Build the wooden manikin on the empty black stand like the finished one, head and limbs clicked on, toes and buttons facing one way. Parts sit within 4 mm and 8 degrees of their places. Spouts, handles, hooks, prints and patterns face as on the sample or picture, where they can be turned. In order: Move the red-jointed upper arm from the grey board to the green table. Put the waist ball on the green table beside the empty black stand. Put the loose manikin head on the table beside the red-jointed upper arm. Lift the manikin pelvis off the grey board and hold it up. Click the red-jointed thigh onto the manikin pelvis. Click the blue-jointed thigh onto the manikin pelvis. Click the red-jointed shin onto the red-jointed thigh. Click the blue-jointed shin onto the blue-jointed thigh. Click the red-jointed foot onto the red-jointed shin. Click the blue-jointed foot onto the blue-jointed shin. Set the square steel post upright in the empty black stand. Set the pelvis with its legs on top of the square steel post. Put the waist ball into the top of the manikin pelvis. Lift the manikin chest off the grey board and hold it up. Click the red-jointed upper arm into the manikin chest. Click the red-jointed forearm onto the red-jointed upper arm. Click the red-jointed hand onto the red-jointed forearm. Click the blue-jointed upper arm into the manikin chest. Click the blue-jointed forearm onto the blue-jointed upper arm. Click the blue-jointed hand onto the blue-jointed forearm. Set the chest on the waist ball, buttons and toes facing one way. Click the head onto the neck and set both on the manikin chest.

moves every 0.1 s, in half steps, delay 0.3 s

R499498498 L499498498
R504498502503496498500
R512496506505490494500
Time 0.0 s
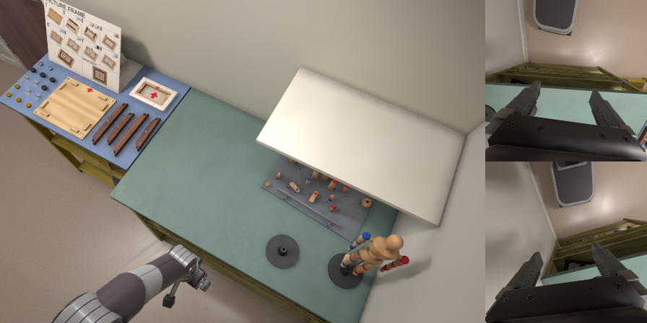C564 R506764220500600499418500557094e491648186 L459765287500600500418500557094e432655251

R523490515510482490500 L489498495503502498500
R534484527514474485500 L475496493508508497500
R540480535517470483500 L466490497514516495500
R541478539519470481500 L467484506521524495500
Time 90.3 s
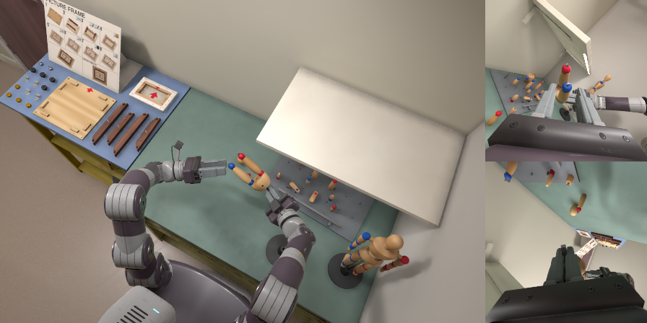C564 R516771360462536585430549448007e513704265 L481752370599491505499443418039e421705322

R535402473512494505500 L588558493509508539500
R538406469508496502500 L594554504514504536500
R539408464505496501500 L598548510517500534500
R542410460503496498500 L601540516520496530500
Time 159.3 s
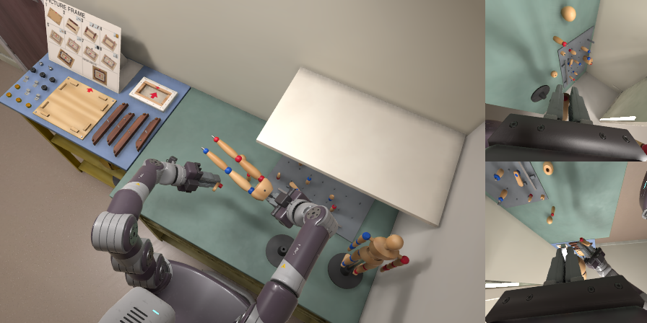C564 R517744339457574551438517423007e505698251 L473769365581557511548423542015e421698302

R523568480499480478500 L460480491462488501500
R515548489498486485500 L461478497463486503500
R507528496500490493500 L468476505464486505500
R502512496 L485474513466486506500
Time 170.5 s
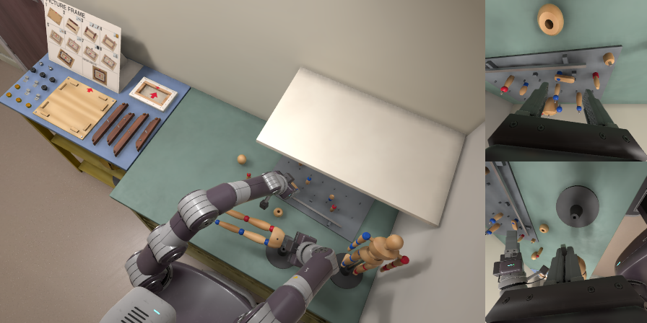C564 R531783316468585541464529412007e506698251 L541801375542585533438500579066e466719323

L514536508499496498500
L512528509
L509520508
L506514506
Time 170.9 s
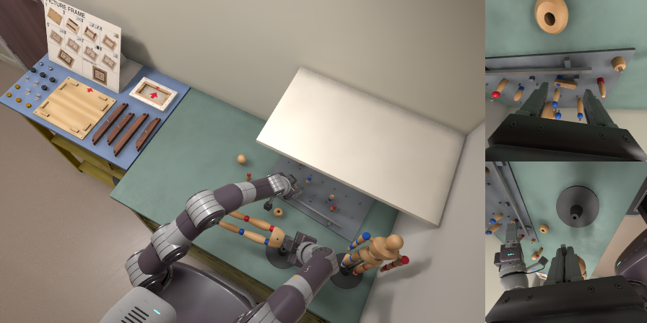C564 R531783316468585541464529412007e506698251 L544808377540585534436500577066e470724325

L502506503
hold
L497498499
L497498499500500500460
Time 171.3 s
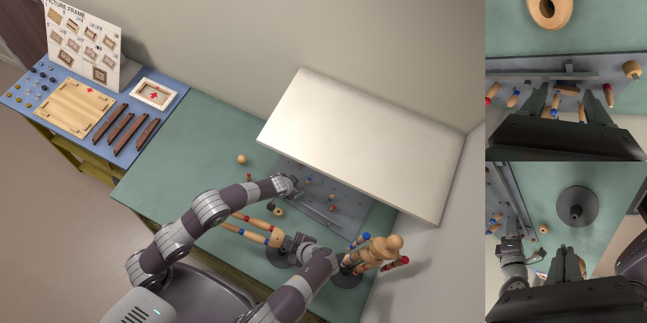C564 R531783316468585541464529412007e506698251 L547813378540585534435500576066e473728327

L497498499500500500460
L499498498500500500460
L499498498500500500490
L497496499500500500490
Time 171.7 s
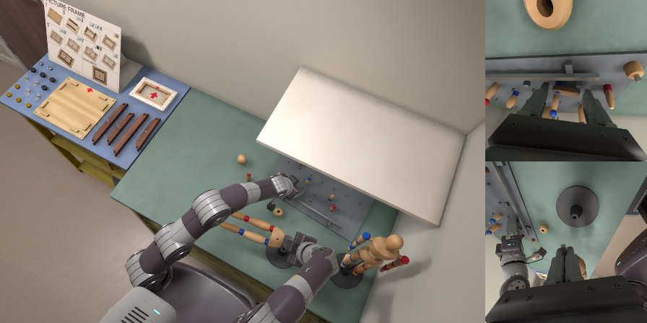C564 R531783316468585541464529412007e506698251 L547813379540585534435500576050e474728327

L497486499500500500490
L497472499
L497462499
L497458499
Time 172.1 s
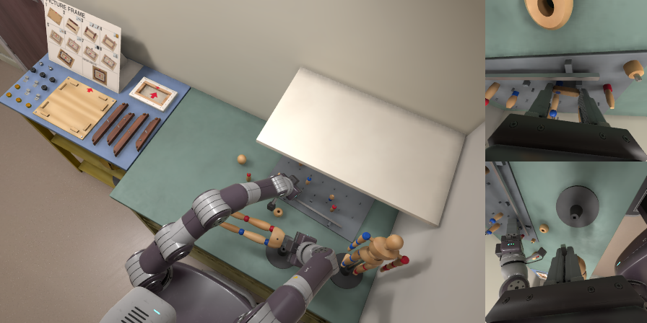C564 R531783316468585541464529412007e506698251 L547813379540585534435500576050e474728327

L497464499
L499472498
hold
L500492500
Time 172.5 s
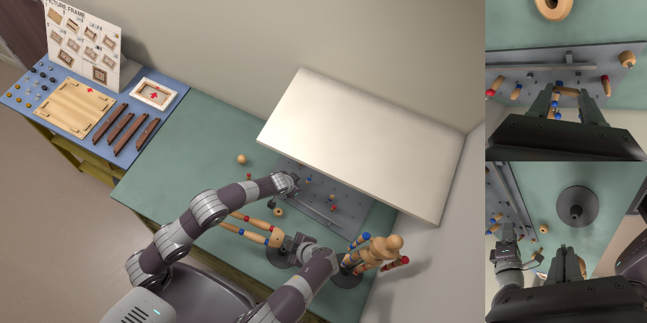C564 R531783316468585541464529412007e506698251 L547807379540585534435500576050e472725326

hold
L497498499
L497496499
L497476499
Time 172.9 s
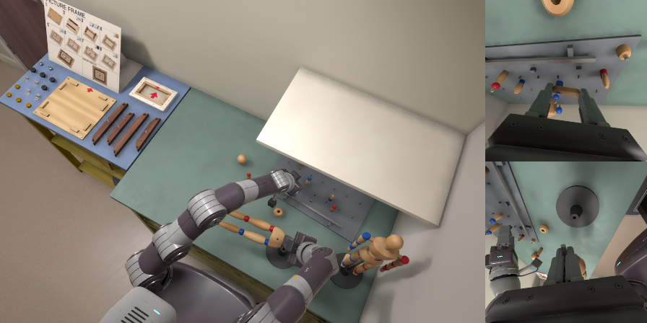C564 R531783316468585541464529412007e506698251 L547803379540585534435500576050e471724326

L490456503502500499500
L457450518509504499500
L422456533517508502500
L406460549524510502500
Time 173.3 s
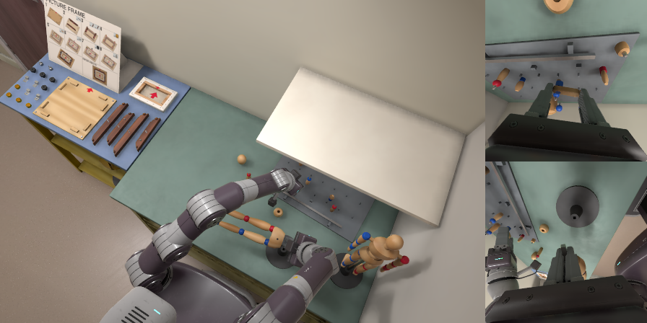C564 R531783316468585541464529412007e506698251 L547800379540585534435500576050e471724325

L404466557530514504500
L409470559533516504500
L415468556534518506500
L422470549534520506500
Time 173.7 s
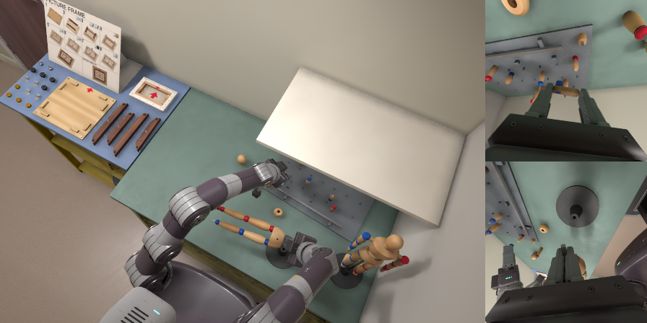C564 R531783316468585541464529412007e506698251 L530791388543579544441487580050e457713324

L428470544534522506500
L438472536530518508500
L448476525525516507500
L454480520522518506500
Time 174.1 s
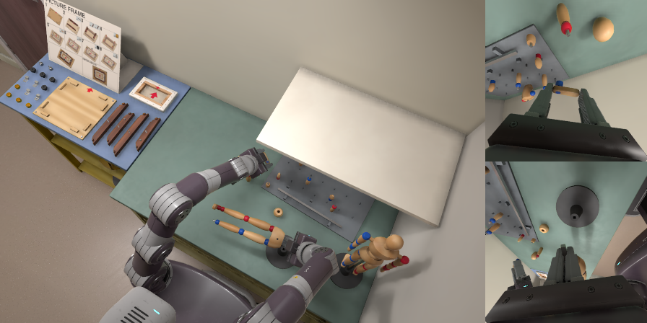C564 R531783316468585541464529412007e506698251 L514785399547568556454466582050e447708323

L452480516523522508500
L450476513527524510500
L450476506527526510500
L452480500527528510500
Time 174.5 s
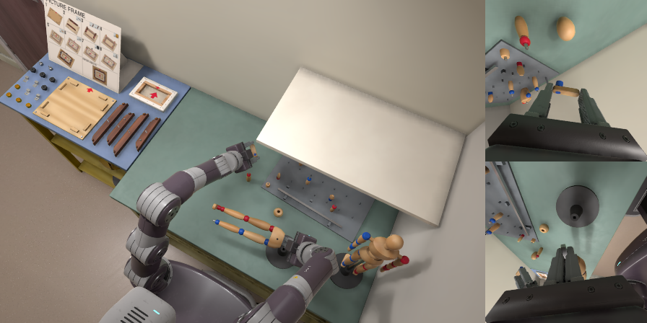C564 R531783316468585541464529412007e506698251 L505782403551562560465451580050e442706323

L456484495526528508500
L460486491524528509500
L462486485524528509500
L463488480524530509500
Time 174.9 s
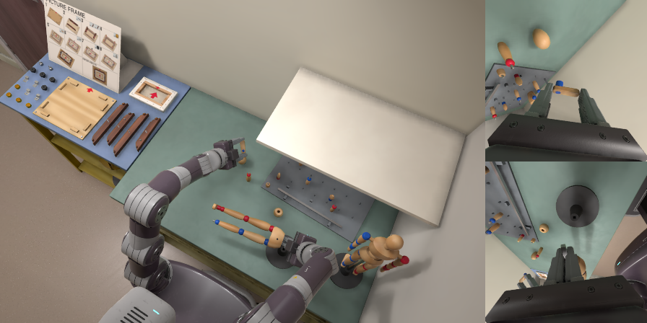C564 R531783316468585541464529412007e506698251 L493777404559553560486433573050e434704321

L464492474522530510500
L466494469521532509500
L470496464520532507500
L472496459518534508500
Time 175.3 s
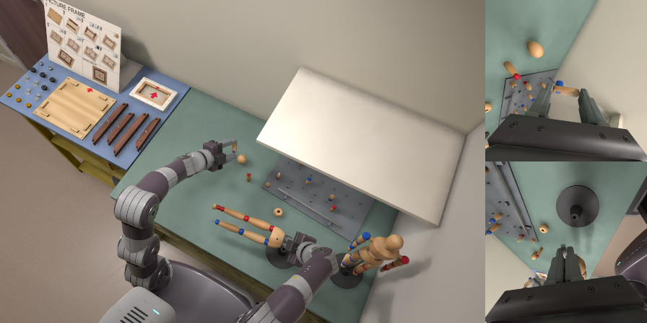C564 R531783317468585541464529412007e506698251 L486775400568548556506421561050e429702319

L471498454518534508500
L471500450517534506500
L472500447516534507500
L472502443515536505500
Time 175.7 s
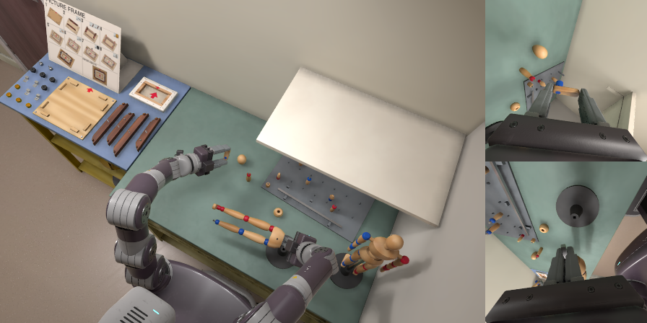C564 R531783316468585541464529412007e506698251 L480774392577545545524414545050e425701317

L473502437514538504500
R498498501 L473504433513538502500
R500500512500494504500 L471502429511538503500
R500504528498486508500 L470502427510538501500
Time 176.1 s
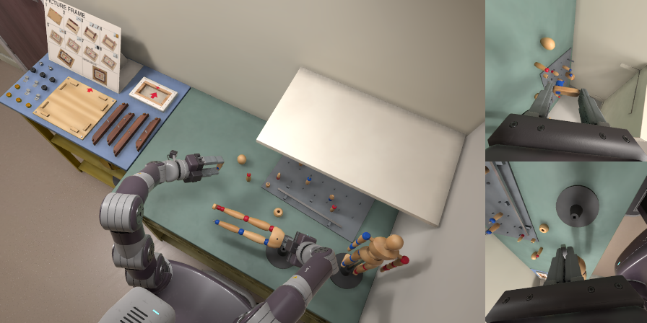C564 R531783316468585541464529412007e506698251 L474775382584544532535411530050e422701315

R500510544498478513500 L471502425509540499500
R500516556497474515500 L471502425508540498500
R494522559497472515500 L470500423507540496500
R491526556497474515500 L467496422504540495500
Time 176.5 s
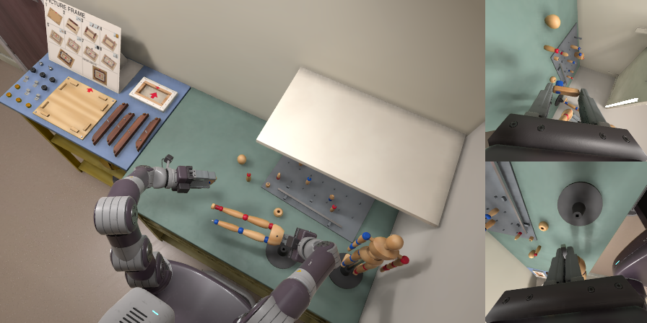C564 R531784320463585538469527409007e510699255 L468775368589543513542410511050e419701314

R488528548499476514500 L466494420503540494500
R490526538498480513500 L466492420502542492500
R492518526498486508500 L467488422501542490500
R495510515500492504500 L468486428498540489500
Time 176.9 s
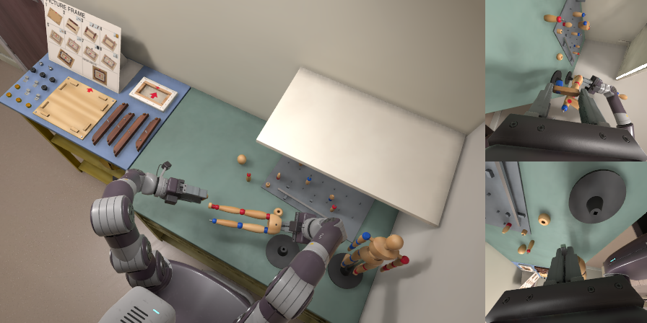C564 R530789332447581526485521403007e522704270 L462775352591541490540409495050e417701313

R496502505502496503500 L474486434498540489500
L487486445497538488500
L513490463498534489500
L533494481498526492500
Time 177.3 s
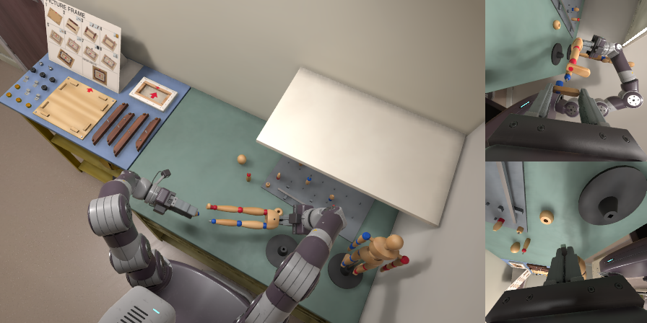C564 R528793337442579520494520402007e527709280 L455773337587535465531406484050e415701313

L535498493500514496500
L528500500
L514500501
L504500500
